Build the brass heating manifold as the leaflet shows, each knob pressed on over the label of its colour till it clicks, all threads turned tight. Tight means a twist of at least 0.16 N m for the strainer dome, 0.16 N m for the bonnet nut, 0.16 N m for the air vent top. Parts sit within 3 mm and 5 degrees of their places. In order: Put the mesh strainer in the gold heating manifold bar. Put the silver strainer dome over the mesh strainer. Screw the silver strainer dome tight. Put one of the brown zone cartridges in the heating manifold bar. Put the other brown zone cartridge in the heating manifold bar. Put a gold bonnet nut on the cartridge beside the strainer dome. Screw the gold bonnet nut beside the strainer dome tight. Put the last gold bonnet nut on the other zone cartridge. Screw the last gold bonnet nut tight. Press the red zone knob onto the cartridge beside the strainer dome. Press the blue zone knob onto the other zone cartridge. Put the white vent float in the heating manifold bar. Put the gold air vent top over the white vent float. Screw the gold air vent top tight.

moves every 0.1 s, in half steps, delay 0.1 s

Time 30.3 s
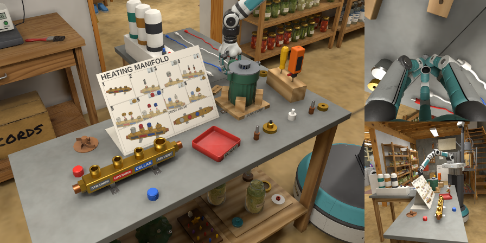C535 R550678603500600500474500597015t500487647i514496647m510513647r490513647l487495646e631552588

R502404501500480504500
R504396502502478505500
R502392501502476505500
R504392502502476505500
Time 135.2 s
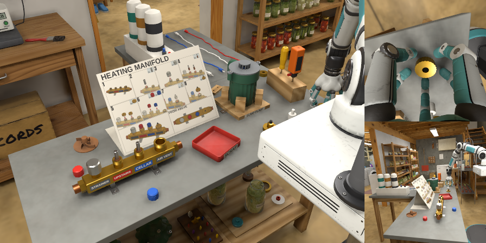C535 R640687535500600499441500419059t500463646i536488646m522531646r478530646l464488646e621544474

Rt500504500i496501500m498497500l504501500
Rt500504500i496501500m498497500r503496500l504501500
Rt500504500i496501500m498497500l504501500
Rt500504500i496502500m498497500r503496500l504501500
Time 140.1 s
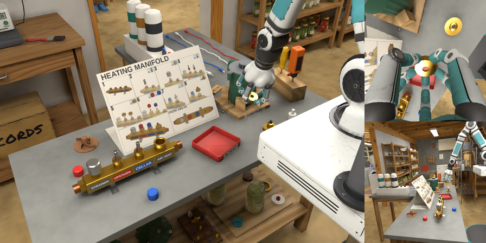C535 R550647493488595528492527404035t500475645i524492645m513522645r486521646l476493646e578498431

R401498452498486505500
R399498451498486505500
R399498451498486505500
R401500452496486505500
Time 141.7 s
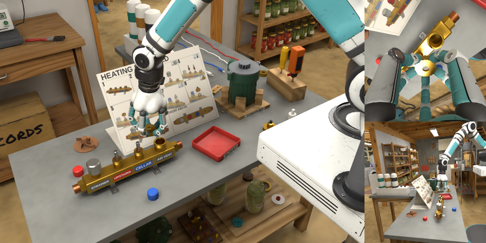C535 R463648452492600504533506406035t500475645i524492646m514522645r486520645l477493646e536517420

R408498455495486491500
R421504461497488492500
R445514471498490495500
R470516484499494497500
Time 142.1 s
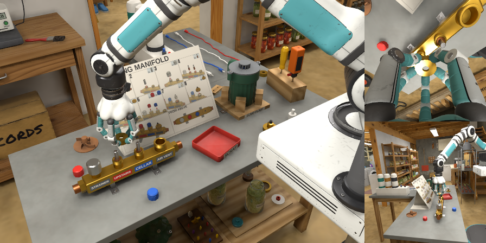C535 R444649443500600500542501409035t500475645i524492646m514522645r486520645l477493646e525530418

R490506493
hold
Rm483467475r520466470
hold
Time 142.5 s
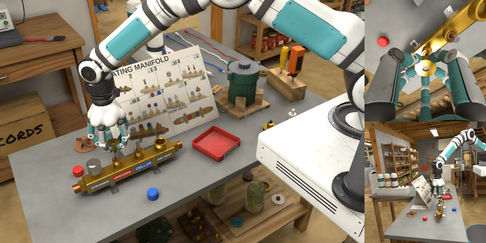C535 R442651442500600500544500410035t500475645i524492646m514522645r486520645l477493646e523531418

hold
hold
R505496502
hold
hold
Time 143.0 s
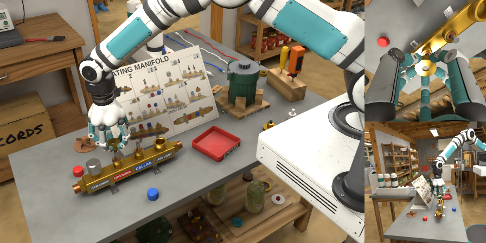C535 R442651442500600500544500410034t500475645i524492646m515521645r486520645l477493646e524531418

hold
R507510494
R508522491
R508524492i466515475m483467475r520467471l534510476
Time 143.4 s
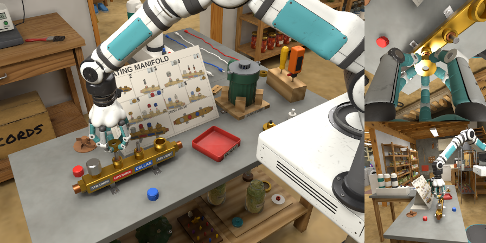C535 R442653441500600500544500410034t500475645i524492646m515521645r486520645l477493646e523532418

R505522498
R503524499
R503530499
R503530499
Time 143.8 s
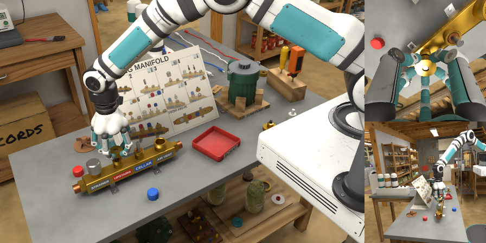C535 R443659441500600500544500410034t500475645i524492646m515521645r486520645l477493646e521535418

R504528500
R503516499
Ri464512474m479470475r522470474l535511474
R504504502
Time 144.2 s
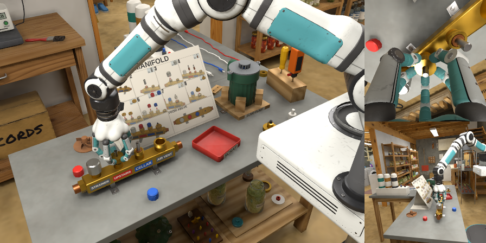C535 R442663441500600500544500410034t500475645i524492646m514521645r486520645l477493646e520537418

hold
R504504502500504500500
R504504502500522500500
R504504502500546500500
R504504502500570500500r520468474l535509474
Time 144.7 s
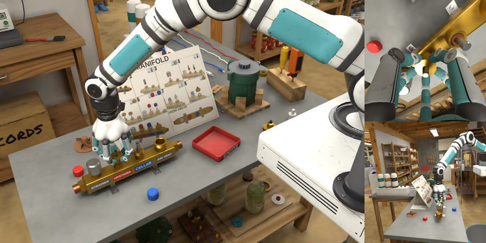C535 R442663441500600500533500406034t500475645i524491646m515521645r487521645l477494645e520537419

R505504502500580500500t500521489i472511482m483476483r516474482l528507482
R506502501500554500500t500507497i489504496m494491496r506490496l510503496
R506502501501522498500t500499500i500500501m500500501r501500500l500500501
Ri501500500m501500500r500500499l499500500
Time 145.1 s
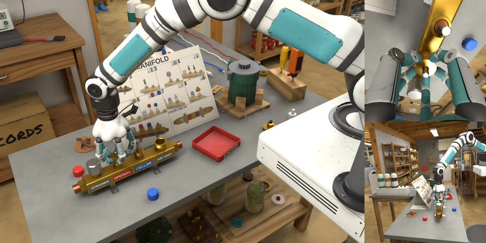C535 R443663441500600500490500400036t500474646i525491646m515522646r486521646l476493646e520537419

R506502501t500499499m500500499r500500499
Ri500500499m500500499r500500499l500500499
R505498498t500499499i501499499m500501499l500500499
R505488498t500499500
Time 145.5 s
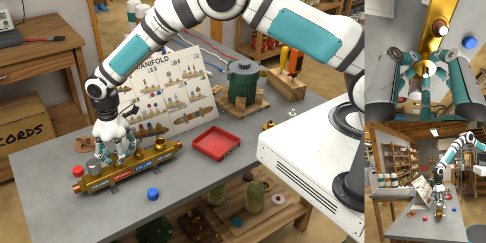C535 R443663441500600500489500401040t500473645i526491646m516524646r485524645l473493646e520537419

R504478500
R504472500l501500499
R504476500m500499500
R503486499t500499501i502500501m501500501r498501501l498499501
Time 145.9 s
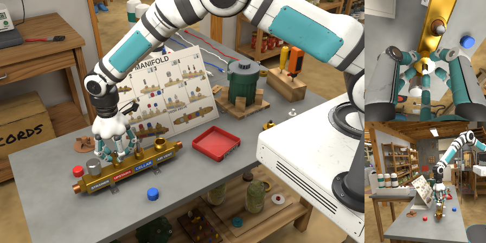C535 R443659441500600500489500401040t500472645i527490645m516524645r486523645l474493645e522535418

Rt500498501r497501501l497498501
Rm501501501r497502501
Rt500498501m501501501
hold
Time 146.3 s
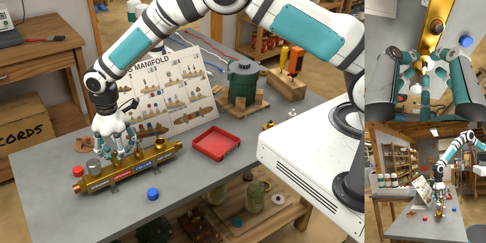C535 R443658441501600500489500401045t500470646i528490646m517525647r483525646l471491646e522534418

Ri501501500
R503498499499492502500t500502500i499501500m499498500r500499500l501500500
R503498499499456502500t500505500i496502500m497495500r502496500l505501500
R502496501500418500500t500509500i492503501m495493500r504493501l508502501
R502496501500398500500t500510500i490503500m494491500r506492500l510503500
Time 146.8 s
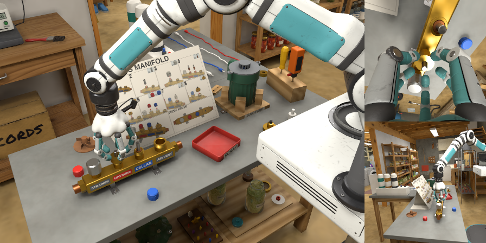C535 R443658441500600500511500401040t500472647i527491646m516522647r483523646l473491646e522534418

R503498499500394500500t500505500i493502500m497495500r506492500l507502500
R504498500500396500500t500505500i495502500m496495500r503496500l506502500
R503498499500402500500t500501499i498501499m498498499r501499499l502500499
R503498499499438502500t500502499i498501499m498498499r500500499l502500499
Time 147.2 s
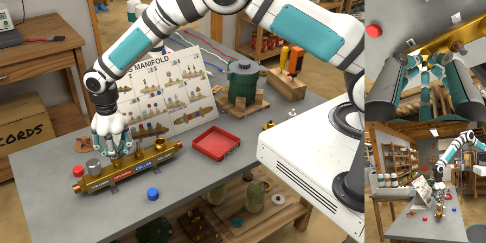C535 R443658441501600500578499437023t500480647i519494647m511516647r489516647l481494647e522535418

R503498499499478502500t500502500i498501500r501499500l502501500
Rt500501500i499500500m499499500r501499500l501501500
Rm499499500
Ri498500499m499498499r501499499l502500499
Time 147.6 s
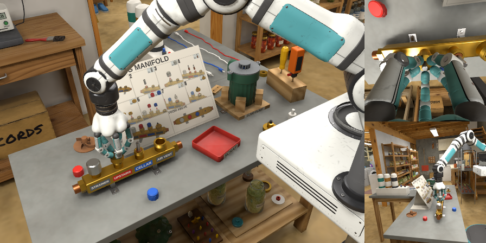C535 R443658441500600500588500452019t500482646i517494646m510514646r489515646l483495646e522534418

R503500499
R503512499m499499500
R503524499500506500500
R503518499500542500500
R505516498501582498500t500499501
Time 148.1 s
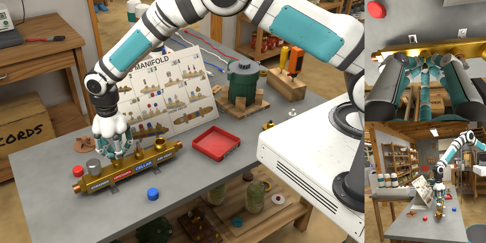C535 R443660441500600500585500448016t500483645i515495645m508512645r490514645l485495645e521536418

R505516498501602498500i501500501m501502501r499500501l499500501
R507516499500606500500t500498501i502500501m502503501l498499501
R507516499498606499500i503499501r498501501l497499501
R505516498498606499500m503504502r498501502
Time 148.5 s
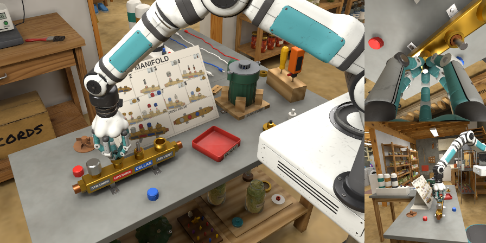C535 R443660441499600501528501404016t500484645i515495645m508512645r491514645l485496645e521536418

R505516498498608499500t500497502i504499502m503504502l496498502
R505514498498608499500t500496502m503505502r497502502l496498502
R505516498499606497500m503506502r496502502l496498502
R505516498501606498500t500495502i504500502m503506502r495503502l495498502
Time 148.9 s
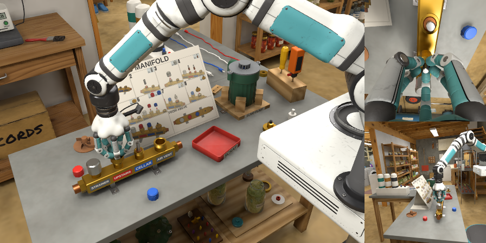C535 R443660441500600500452500412017t500483645i516494645m510513645r492514645l484495645e521536418

R505516498500606500500t500495503i505500503m503505503r494503503l495498503
R505516498500606500500m503505503l494498503
R506516501498606499500t500495503i506501503r494504503
R506516501498606499500m503505503
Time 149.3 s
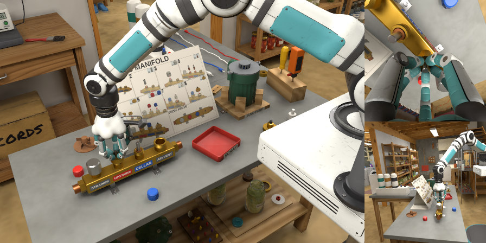C535 R443660441500600501404500472019t500483646i516493646m511515646r490514646l483494646e521536418

R505516498500606500500t500494503i507501503
R505518498500606500500r495504503l494499503
R505518498500606500500i507502503r495504503
R504518500500608500500t500494503i508502503
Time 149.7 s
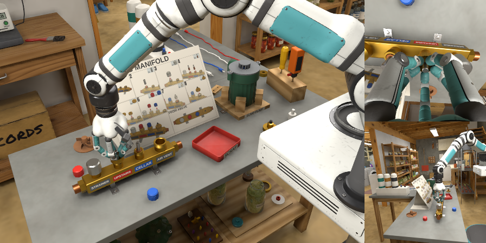C535 R443660441500600500412500547021t500482646i516493646m511515646r489514646l483493646e521536418

R504518500500606500500m503504503
R506518501498606499500t500494503r497505503
R506518501498606499500i508503503l494501503
R504518500500606500500
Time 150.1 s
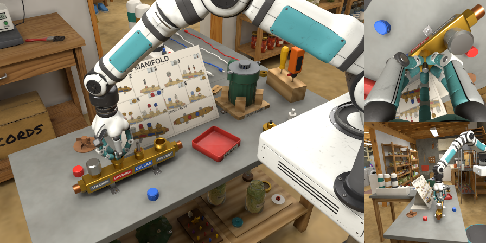C535 R443660441500600500471500596022t500481647i517493647m511516647r488514647l482493647e521536418

R505518498500606500500t500494502r498505502l495501502
R506520501500606500500
R506520501499608497500t500501499i506501501
R506520501499608497500t500504498i505501501m503502501
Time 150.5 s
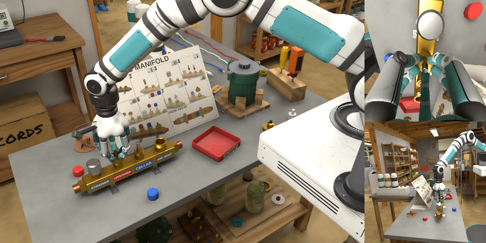C535 R442660441499600500547500588027t500476649i519495647m511516647r488516647l481495647e521536418

R506520501500606500500t500505498l497498501
R507520499500606500500i504500501r499503501
R507518499500606500500i503499501l498497501
R507518499500600500500
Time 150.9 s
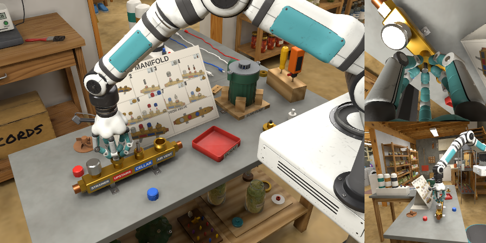C535 R443660441500600500596500530023t500481647i521496647m512516647r488516647l481496647e521536418

R507518499500562500500i501499502
R504518500498524499500r499502502l499497502
Rm502502502l499496502
Ri500498501
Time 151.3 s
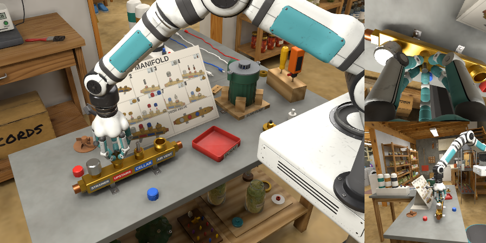C535 R442660441500600500600500492024t500481647i520496647m512516647r488517647l481495647e521536418

R507516499t500499500i502497501m503503501r498502501l498496501
R507504499l497496501
R505492498500492500500i502497501r497503501
R504488500500456500500t500499500
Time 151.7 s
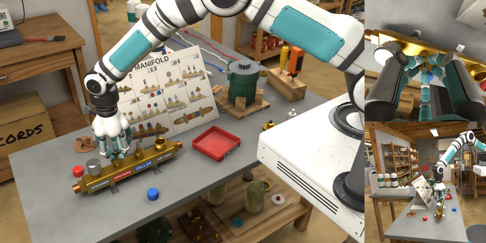C535 R443660441500600500600500494027t500480647i521493648m514518648r487518648l480492648e521535418

R504490500500418500500i500499500m499499500r500500499l500500499
R504496500500400500500i498501499m498498499r501498499l501502499
R503498499500396500500t500502500i496502499m497497499r503496499l504503499
R503498499499396502500t500502499i496502498m497497498r502497499l503502499
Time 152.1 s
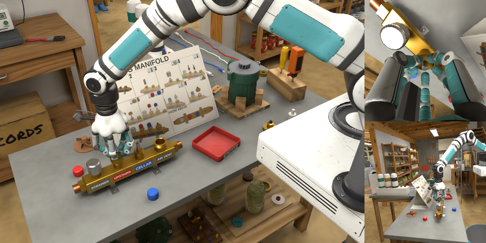C535 R443659441501600500581499559026t500480647i520493647m513517647r487517647l480493647e522535418

R503498499499396502500
R503498499500394500500t500502500i498501500m498498500r502498500l503501500
R503498499500394500500t500501500i499500500m499499500r501498499l501501499
R503498499500396500500
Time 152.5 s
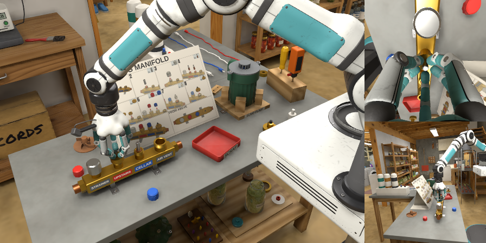C535 R443659441500600500516500599020t500482646i517495647m511515647r490515647l483494647e522535418

R504496500500396500500l501501500
R503496499500396500500i499501499m499499499r501499500l501501500
R503498499500396500500
R503498499500396500500i500500501m500499500r500501501l501500500
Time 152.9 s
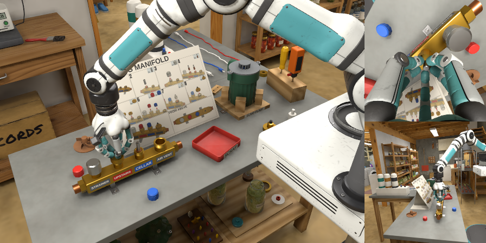C535 R443659441500600500442500582018t500483646i516495646m510514646r490513646l484495646e522534418

R503498499500394500500i499500500r500501500
R502498501500394500500
R502498501500396500500r500499500
R503498499498396499500r500499500
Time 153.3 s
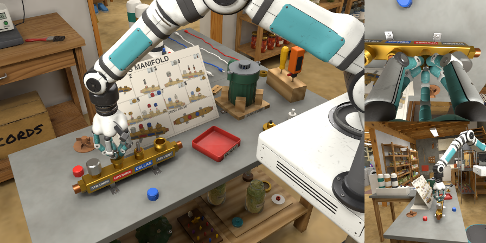C535 R443659441500600500401500517018t500483646i515495646m510513646r490514646l484495646e522534418

R503498499500396500500
R503498499500396500500
R504498500500394500500
R503498499500394500500
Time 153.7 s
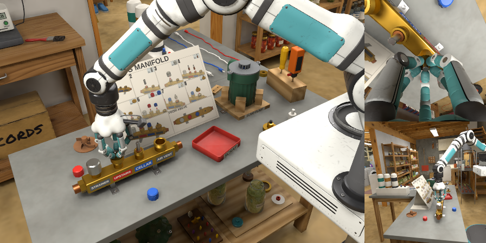C535 R443659441500600500418500442018t500483646i515495646m510513646r490513646l484495646e522535418

R503498499500396500500
R503498499500396500500
R504498500500396500500
R504498500499396502500
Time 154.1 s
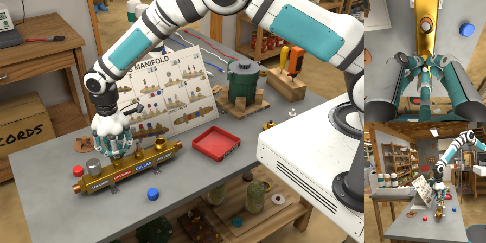C535 R443659441500600500482500402018t500483646i515495646m510513646r490513646l484495646e522535418

R503496499499396502500
R503496499500394500500
R503498499500394500500
R503498499500396500500
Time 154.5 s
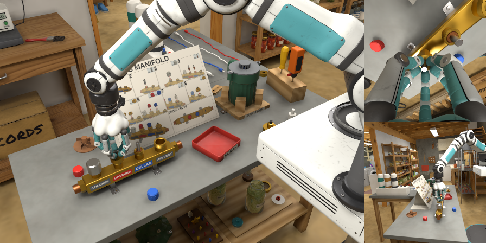C535 R443659441500600500557500418018t500483646i515495646m510513646r490513646l484495646e522534418

R502500501500404500500
R503512499500438500500
R503524499500484500500
R503520499500540500500
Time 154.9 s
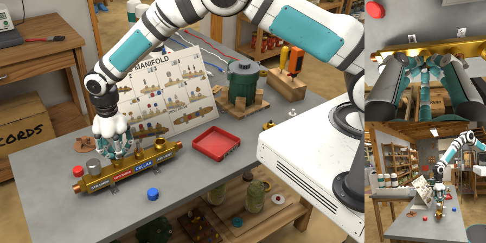C535 R443660441500600500587500451017t500483646i515495646m510513646r491513646l485496646e521536418

R504516500500584500500
R504516500500604500500i501500501r499501501
R504516500500606500500t500498501i502499501m501502501r498502501l498499501
R504516500500606500500i503499501m501503501l497498501
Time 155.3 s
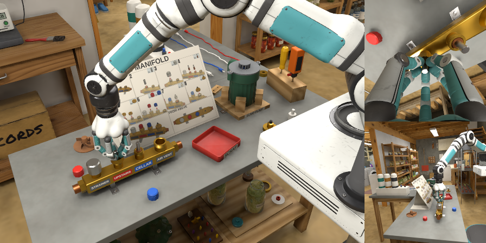C535 R443660441500600500538500407016t500484645i515495645m510512645r492513645l485496645e521536418

R504516500500608500500t500497501r497502501
R504516500498608499500t500497502i504499502l496498502
R504516500498608499500t500496502i504498502m501504502r496502502l496498502
R504516500501608498500i505498502r495503502l495497502
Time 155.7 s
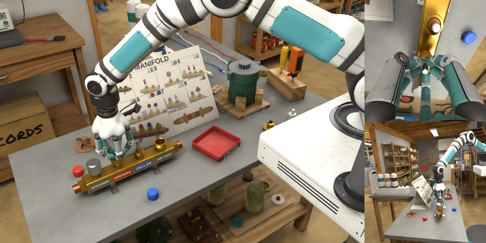C535 R443660441500600500461500408017t500484645i515495645m510513645r492514645l485496645e521536418

R504516500501608498500t500495503i505498503m501505503
R504516500500608500500t500495503i506498503r494503503l494497503
R504516500499606502500t500494503i506498503m502506503
R506516501498606499500t500494503r494503503l495498503
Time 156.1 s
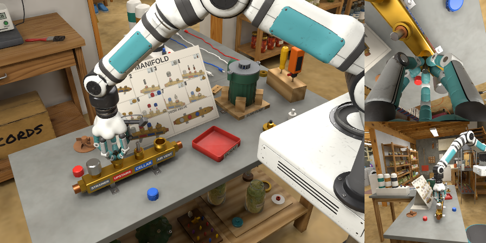C535 R443660441500600501408500462018t500483646i516494646m510513646r490515646l483494646e521536418

R506516501498608499500t500494503i506498503m502506503l495498503
R506516501500608500500t500494503m503506503
R506518501500608500500t500494503i506499503l494499503
R507518499498608499500t500494503m503506503
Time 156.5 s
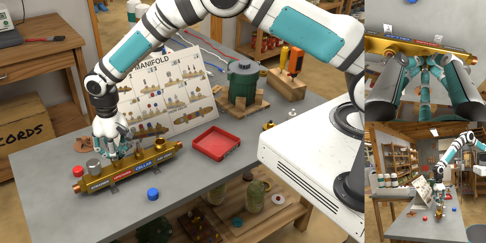C535 R442660441500600500408500538021t500482646i517493646m510515646r489515646l483493646e521536418

R507518499498608499500
R507518499501608498500t500494503
R507518499501606498500
R507518499500606500500i506500502l494500502
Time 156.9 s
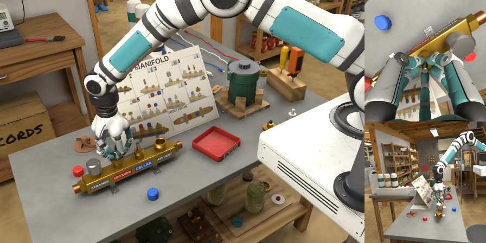C535 R442660441500600500461500592022t500482647i518494647m510516647r488515647l482493647e521536418

R507518499500608500500t500494502m504505502r497502502
R505518498500608500500t500493502
R505518498498608499500m504504502l495501502
R505518498498608499500
